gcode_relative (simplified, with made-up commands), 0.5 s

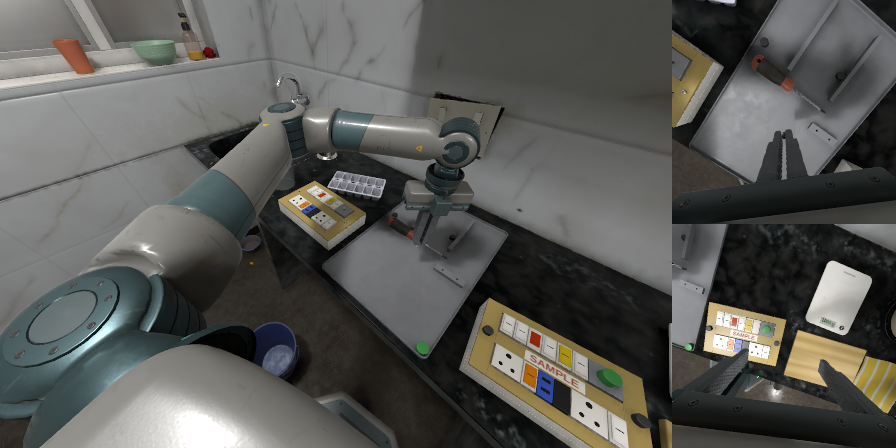R 440 -383 1090, 0 0 -100, 0 -100 0, 128. L 561 73 948, 0 -1 -100, 52 -85 1, 7. Base. Camera 124 43 1388, 59 39 -71, 55 -84 0

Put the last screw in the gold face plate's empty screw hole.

T2 G91 G1 X10.9 Y117.6 Z0.5 A0.1 B0.1 C46.5 S0.5
